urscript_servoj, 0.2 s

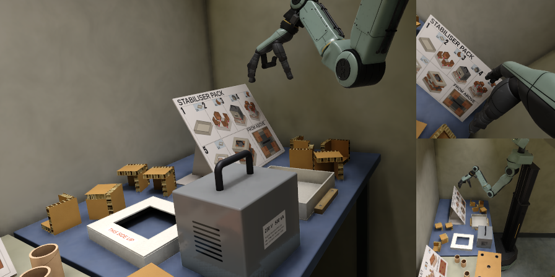R joints 49 22 114 28 -107 -34, 501 -322 295, 0 0 -100, 100 0 0, 115, tips 19 -13 147, 30 125 149, 8 126 150, -13 48 80. Torso joints 778. Base. Camera 150 821 354, 47 -86 -22, -88 -46 -10
servoj([0.8524, 0.3802, 1.9842, 0.4927, -1.8666, -0.5850])
rq_move(0)
set_thumb([0.019, -0.013, 0.147])
set_index([0.030, 0.125, 0.149])
set_middle([0.008, 0.126, 0.150])
set_ring([-0.013, 0.048, 0.080])
set_torso([0.778])
set_base([0.000, 0.000, 0.0000])

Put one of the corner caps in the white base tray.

servoj([0.8523, 0.3878, 1.9873, 0.4942, -1.8764, -0.5795])
set_thumb([0.019, -0.013, 0.148])
set_index([0.031, 0.125, 0.149])
set_torso([0.764])
